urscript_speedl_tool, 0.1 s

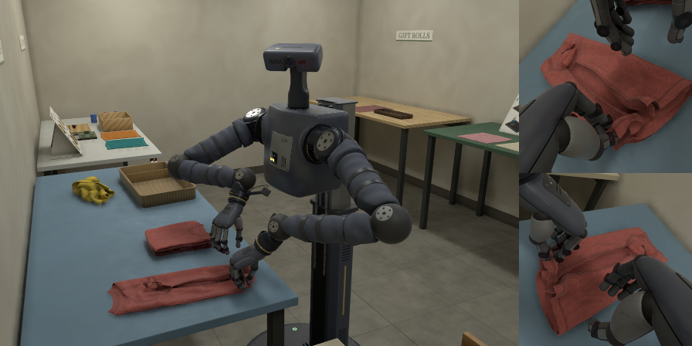R -95 647 1303, 6 100 -8, -63 -2 -78, 42, tips 15 19 125, 21 75 125, 4 75 125, -13 76 122, -27 78 109. L -53 703 1191, -1 99 10, 100 2 -8, 1, tips 16 -37 125, 21 -53 126, 4 -53 126, -13 -47 122, -28 -49 109. Base. Camera 724, 0 30 96, 100 1 0

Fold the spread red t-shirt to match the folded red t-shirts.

speedl(in_tool([0.060, -0.031, 0.077, 0.00, 0.02, 0.04]), a=5) # right
rq_move(145) # right
set_thumb([0.000, 0.000, 0.000]) # right
set_index([0.000, 0.000, 0.000]) # right
set_middle([0.000, 0.000, 0.000]) # right
set_ring([0.000, 0.000, 0.000]) # right
set_little([0.000, 0.000, 0.000]) # right
speedl(in_tool([0.000, 0.000, 0.000, 0.00, 0.00, 0.00]), a=5) # left
rq_move(255) # left
set_thumb([0.000, 0.000, 0.000]) # left
set_index([0.000, 0.000, 0.000]) # left
set_middle([0.000, 0.000, 0.000]) # left
set_ring([0.000, 0.000, 0.000]) # left
set_little([0.000, 0.000, 0.000]) # left
set_base([0.000, 0.000, 0.00])
